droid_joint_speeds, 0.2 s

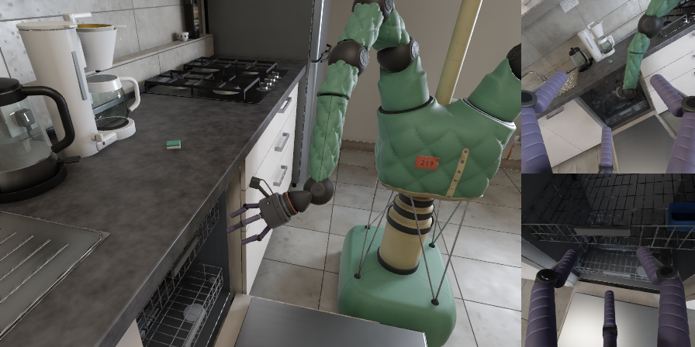R joints 30 33 76 34 57 -55 123, 536 -551 671, 27 -83 -50, -84 -45 29, 78. L joints 7 26 11 90 61 89 52, 511 41 1129, -17 -98 -7, -99 17 0, 102. Torso joints 152. Camera 1182 -316 1235, -84 -22 -50, -26 97 1

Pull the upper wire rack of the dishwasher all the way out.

[0.27, 0.65, -0.61, -0.35, 0.06, 0.41, -0.29, 0.24, 0.00, 0.00, 0.00, 0.00, 0.00, 0.00, 0.00, 0.00, 0.000]
